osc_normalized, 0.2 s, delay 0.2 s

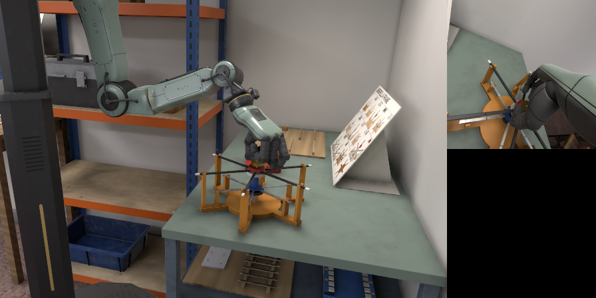R 408 -400 115, 0 -4 -100, 25 -97 4, 21, tips 24 28 130, 23 83 130, 8 53 89, -14 48 79. Base. Camera -128 -1138 470, 46 83 -32, 88 -48 3

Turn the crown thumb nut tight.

[-0.061, 0.153, -0.004, -0.005, -0.008, 0.048, 0.70, -0.005, -0.003, -0.006, 0.000, 0.000, 0.000, 0.000, 0.000, 0.000, 0.000, 0.000, 0.000, 0.000, 0.000, 0.000]
